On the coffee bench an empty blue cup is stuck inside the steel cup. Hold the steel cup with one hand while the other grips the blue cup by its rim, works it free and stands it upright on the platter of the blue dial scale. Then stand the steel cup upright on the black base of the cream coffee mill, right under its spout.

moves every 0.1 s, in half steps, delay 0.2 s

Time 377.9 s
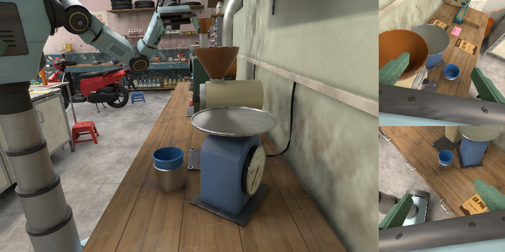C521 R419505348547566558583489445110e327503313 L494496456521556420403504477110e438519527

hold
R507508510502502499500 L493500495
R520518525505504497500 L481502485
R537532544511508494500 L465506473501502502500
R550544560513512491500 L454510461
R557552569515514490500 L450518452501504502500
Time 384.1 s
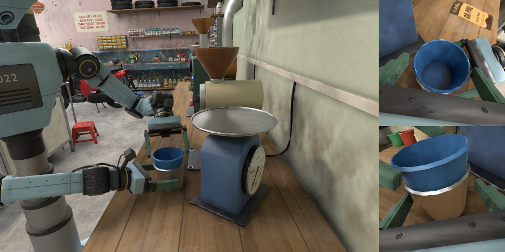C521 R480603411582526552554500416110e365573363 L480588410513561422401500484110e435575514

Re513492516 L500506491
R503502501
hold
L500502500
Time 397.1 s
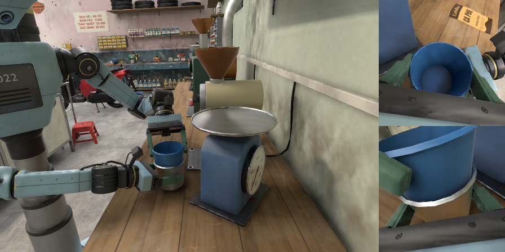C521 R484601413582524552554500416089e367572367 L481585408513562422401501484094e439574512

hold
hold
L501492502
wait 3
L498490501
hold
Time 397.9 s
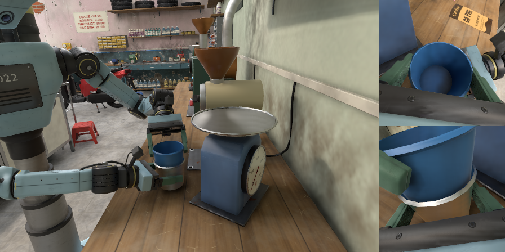C521 R484602413582524552553500416089e367572367 L481585408513562422401500484094e439574512

hold
L501492502
hold
hold
hold
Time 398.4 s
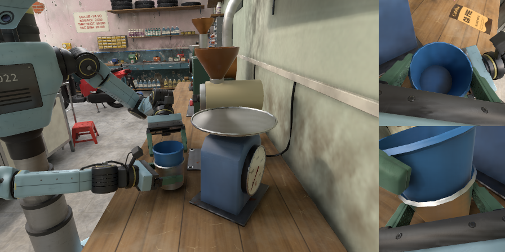C521 R484601413582524552553500415089e367572367 L481584408513562422401500484094e439574512

L498490501
hold
hold
hold
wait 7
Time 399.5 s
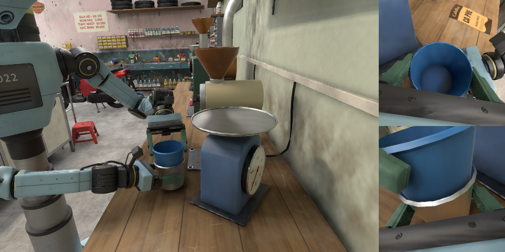C521 R484601413582524552553500416089e367572367 L481584408513562422401500484094e439574512

hold
hold
L501490502
hold
hold
L498492501
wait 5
L499490503
hold
L500492500
L500492500
hold
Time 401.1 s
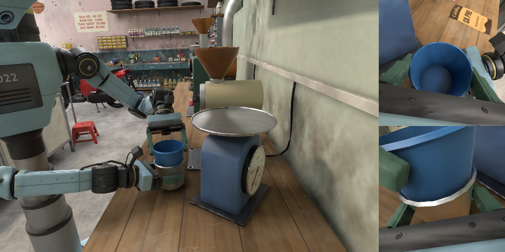C521 R484601413582524552553499416089e367572367 L481584408513562422401500484094e439574512

hold
hold
hold
L499490503
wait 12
L500490500
hold
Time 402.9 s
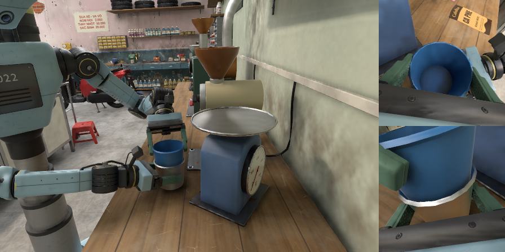C521 R484601413582524552554499416089e367572367 L481583408513561422401500484094e439573512

L498492501
hold
hold
hold
L501490502
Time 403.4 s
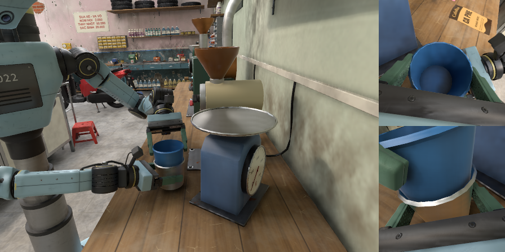C521 R484601413582524552553500415089e367572367 L481583408513562422401500484094e439573512

hold
hold
L498492501
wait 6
L501490502
hold
hold
L498492501
hold
hold
hold
L499490503
hold
hold
hold
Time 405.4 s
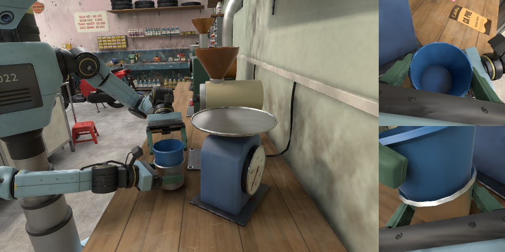C521 R484601413582524552553499416089e367572367 L481583408513562422401500484094e439573512

L500492500
hold
hold
L499490503
hold
hold
L498492501
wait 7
L500490500
hold
hold
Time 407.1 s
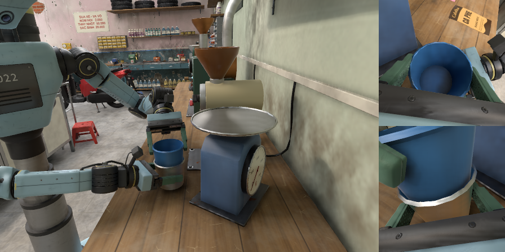C521 R484601413582524552553499416089e367572367 L481583408513562422401500484094e439573512

L499492503
hold
hold
hold
hold
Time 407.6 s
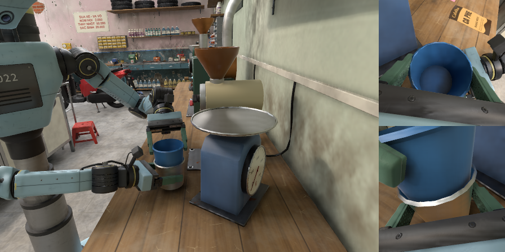C521 R484601413582524552554499416089e367572367 L481583408513562422401500484094e439573512

hold
hold
hold
hold
L498490501
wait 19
L501490502
hold
hold
L498492501
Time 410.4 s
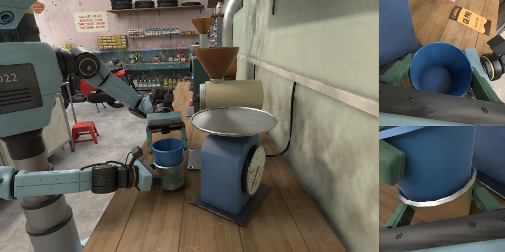C521 R484601413582524552553499416089e367572367 L481582408513562422401500484094e440573512

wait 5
L499490503
hold
hold
L500492500
hold
hold
hold
L499490503
hold
hold
L498492501
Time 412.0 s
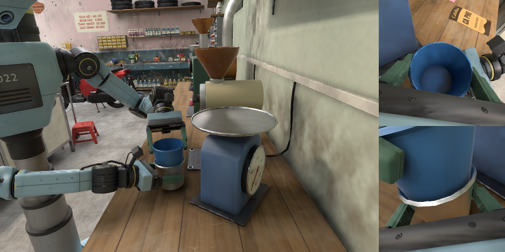C521 R484601413582524552553499416089e367572367 L481582408513562422401500484094e440573512

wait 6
L499490503
hold
hold
L500492500
hold
hold
hold
L499490503
hold
hold
hold
hold
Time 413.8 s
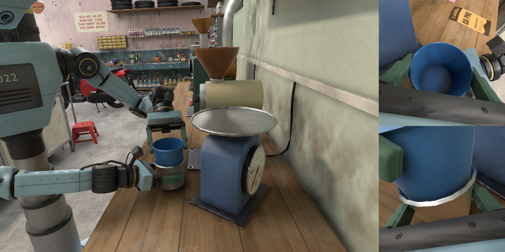C521 R484601413582524552553499415089e367572367 L481582408513562422401500484094e440573512

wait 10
L501490502
hold
hold
L498492501
hold
hold
hold
hold
L501490502
hold
hold
hold
hold
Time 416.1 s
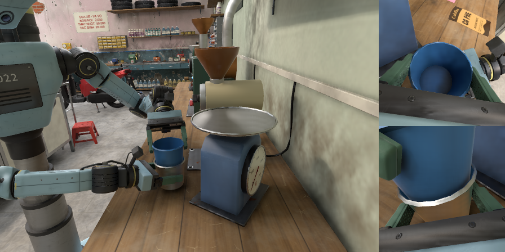C521 R484603413582525551553499415089e367572367 L481580407513561421401500484094e440573512

L499506503
hold
hold
hold
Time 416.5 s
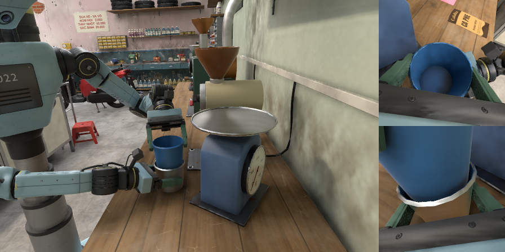C521 R484604413582526552553500415089e367572368 L481580408513561422401500484094e440573512

R500500500500500500521 L500480500
L500456500
L500430500
R497500499 L498412501
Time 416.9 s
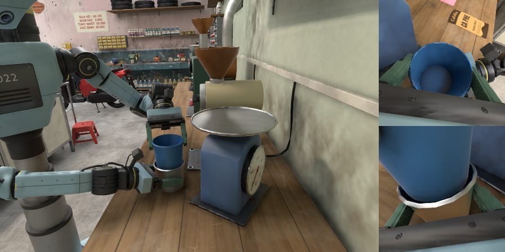C521 R483604413582526552553500415106e367572368 L481576408513561422401500484094e442571512

R484494491 L501402502500492500500
R468488478 L502404499500484500500
R451482467 L502406499500474500500
R442478463 L505410502500470500500
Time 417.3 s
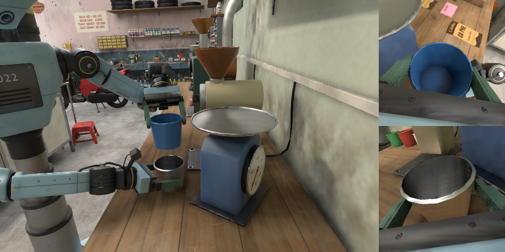C521 R480603411582526551553499415110e365572361 L481556408518561423402500478094e453563510

R440474468e495414389 L510424502500472500500
R444474471e506398406 L511438499498476501500
R446478467501500502500e495414428 L511446499497478499500
R440468473500498504500 L524444494500476500500
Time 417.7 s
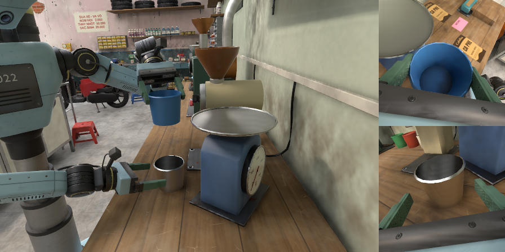C521 R468598403582526551553499415110e363556339 L483539408533561428409500458094e463550507

R432460470494500510500 L544442488500470500500e543440466
R427452469490500515500 L566450483500468500500e540472438
R424446472489500517500 L578466476497466499500e532498424
R423442475490500519500 L587482472497464499500
